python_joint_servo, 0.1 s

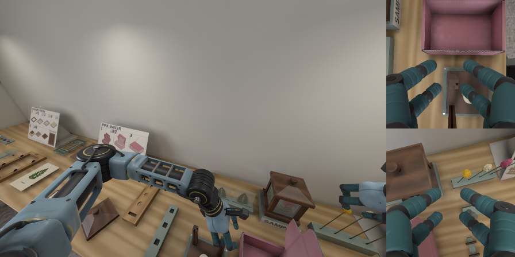R joints 62 73 -50 118 -113 89 -37, 506 -342 1140, 45 -11 -88, -24 -97 0, 23, tips 19 -19 131, 19 20 131, -19 20 131, -19 -20 131. L joints 80 40 -93 125 -101 59 -94, 352 -12 1021, 2 -45 -89, -100 -2 -1, 33, tips 19 24 131, 19 -26 131, -19 -21 131, -19 21 131. Torso joints 797. Base. Head 21 30. Camera 138 31 1522, 81 31 -51, 35 -94 0
right.servo_j([1.084, 1.277, -0.865, 2.065, -1.981, 1.555, -0.647])
right.gripper.move(0.023)
right.move_thumb(0.019, -0.019, 0.131)
right.move_index(0.019, 0.020, 0.131)
right.move_middle(-0.019, 0.020, 0.131)
right.move_ring(-0.019, -0.020, 0.131)
left.servo_j([1.394, 0.692, -1.630, 2.177, -1.765, 1.038, -1.632])
left.gripper.move(0.033)
left.move_thumb(0.019, 0.024, 0.131)
left.move_index(0.019, -0.026, 0.131)
left.move_middle(-0.019, -0.021, 0.131)
left.move_ring(-0.019, 0.021, 0.131)
torso.move(0.797)
base.move(0.000, 0.000, 0.000)
head.move(0.362, 0.528)

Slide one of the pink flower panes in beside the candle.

right.servo_j([1.085, 1.274, -0.866, 2.063, -1.982, 1.556, -0.647])
right.gripper.move(0.024)
right.move_thumb(0.019, -0.020, 0.131)
left.servo_j([1.423, 0.724, -1.600, 2.041, -1.631, 1.102, -1.824])
left.gripper.move(0.026)
left.move_thumb(0.019, 0.020, 0.131)
left.move_index(0.019, -0.022, 0.131)
left.move_middle(-0.019, -0.020, 0.131)
left.move_ring(-0.019, 0.020, 0.131)
